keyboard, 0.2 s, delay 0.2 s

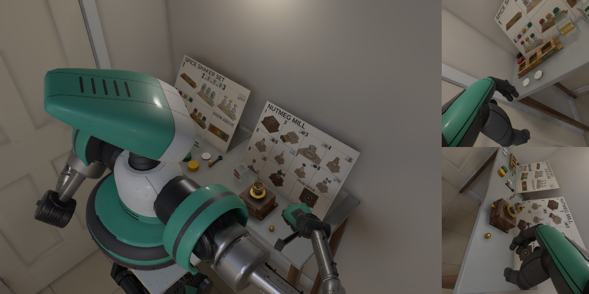R 232 1017 676, 23 95 20, -41 -9 91, 33, tips 15 23 124, 24 70 125, 6 71 125, -10 40 66, -22 39 59. L -459 1040 1141, -12 94 31, -43 23 -87, 62, tips 15 -8 124, 24 -86 125, 7 -86 125, -10 -40 66, -21 -39 60. Base. Camera 2051, 0 70 72, 100 1 0

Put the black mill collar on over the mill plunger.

R> x1 B -8 33 -3.4
